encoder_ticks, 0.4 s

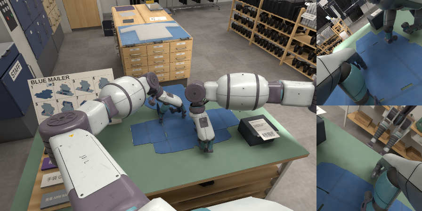R joints 92 27 -87 91 95 -95 -116, 619 -39 835, 20 0 -98, -98 -1 -20, 26, tips 24 26 133, 25 90 135, 9 54 93. L joints 96 30 -88 70 110 -57 -61, 800 46 841, 0 1 -100, -1 100 1, 69, tips 22 2 154, 19 -119 154, 9 -55 91. Torso joints 480. Base. Camera 89 253 1535, 76 -14 -64, -21 -98 -3
3099,2356,1056,3088,3125,963,731,26,24,26,133,25,90,135,9,54,93,3136,2386,1043,2842,3305,1405,1351,69,22,2,154,19,-119,154,9,-55,91,480,0,0,2048

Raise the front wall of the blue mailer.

3091,2346,1056,3057,3122,963,709,26,24,26,133,25,89,135,9,54,93,3122,2381,1045,2824,3311,1404,1327,67,22,1,153,21,-117,154,9,-55,91,479,0,0,2048
